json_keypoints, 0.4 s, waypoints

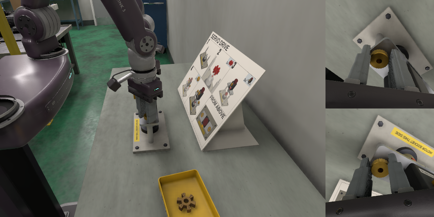R 382 -58 123, -1 0 -100, -61 79 1, 29. L 395 93 123, 0 0 -100, 61 -79 0, 31. Base. Camera 379 -579 489, 8 83 -55, 99 -12 -4
{"right": {"points": [383.4, -57.3, 242.6, 397.1, -76.8, 122.5, 367.2, -38.2, 122.8]}, "left": {"points": [394.8, 93.1, 242.7, 410.4, 73.1, 122.6, 378.8, 113.7, 122.7]}, "base": [0.0, 0.0, 0.000]}

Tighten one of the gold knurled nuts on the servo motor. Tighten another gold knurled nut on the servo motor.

{"right": {"points": [387.5, -59.6, 242.4, 418.1, -65.0, 122.2, 355.0, -55.3, 122.7]}, "left": {"points": [392.1, 95.9, 243.0, 423.2, 91.1, 122.9, 360.2, 100.7, 123.2]}, "base": [0.2, 0.0, 0.000]}
